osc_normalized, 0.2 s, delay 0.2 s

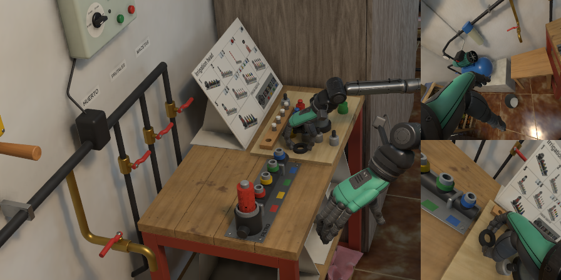R 466 -418 788, 2 1 -100, 94 -34 2, 38, tips 15 21 124, 24 74 125, 6 74 125, -10 40 63, -21 40 57. L 428 305 1075, 0 0 -100, -99 -17 0, 96, tips 15 12 123, 21 -106 124, 4 -106 125, -13 -107 122, -28 -104 102. Base. Camera 594 1346 1970, 7 -84 -54, -99 -1 -11

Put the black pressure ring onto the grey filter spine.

[0.022, 0.049, 0.159, -0.001, 0.000, 0.027, 0.51, 0.000, 0.000, 0.000, 0.000, 0.000, 0.000, 0.000, 0.000, 0.000, 0.000, 0.000, -0.009, 0.000, -0.003, -0.008, 0.000, 0.000, 0.000, 0.000, 0.000, 0.000, -1.00, 0.000, 0.000, 0.000, 0.000, 0.000, 0.000, 0.000, 0.000, 0.000, 0.000, 0.000, 0.000, 0.000, 0.000, 0.000, 0.000, 0.000, 0.000]
